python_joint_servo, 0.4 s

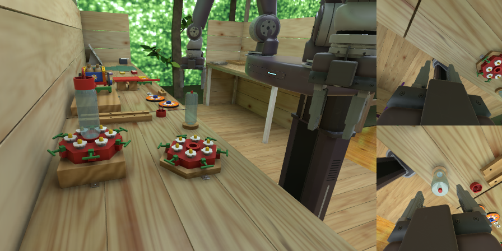R joints 13 7 47 108 2 18 -81, 339 -250 205, 0 1 -100, 92 -39 0, 84. L joints 53 14 17 125 0 23 -18, 237 422 267, 0 1 -100, 57 -82 0, 44. Torso joints 829. Base. Camera 564 734 405, -20 -91 -37, -98 20 4
right.servo_j([0.224, 0.125, 0.816, 1.884, 0.030, 0.320, -1.420])
right.gripper.move(0.084)
left.servo_j([0.924, 0.241, 0.297, 2.187, 0.000, 0.409, -0.316])
left.gripper.move(0.044)
torso.move(0.829)
base.move(0.000, 0.000, 0.000)

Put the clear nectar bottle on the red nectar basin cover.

right.servo_j([0.246, 0.134, 0.819, 1.880, 0.002, 0.311, -1.418])
left.servo_j([0.923, 0.240, 0.298, 2.188, -0.002, 0.408, -0.314])
